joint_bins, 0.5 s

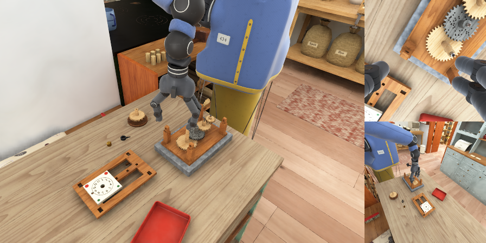R joints 127 20 -116 112 -66 26 74, 678 -7 168, 1 0 -100, -27 96 -1, 87, tips 0 -60 177, 15 49 178, -15 49 178. Torso joints 564. Base. Camera 1211 290 687, -67 -34 -65, -48 87 4

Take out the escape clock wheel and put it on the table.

134 119 149 165 136 127 128 90 128 141 118 128 120 116 128 120 116 128 128 128 128
